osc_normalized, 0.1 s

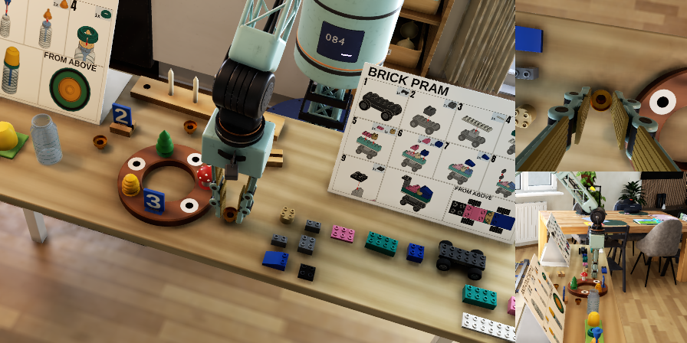R 892 -105 43, 0 0 -100, 0 -100 0, 31. Camera 1691 69 1123, -64 -10 -76, -27 96 10

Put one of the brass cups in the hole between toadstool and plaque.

[0.006, -0.060, 0.070, 0.000, 0.000, 0.000, 0.70]
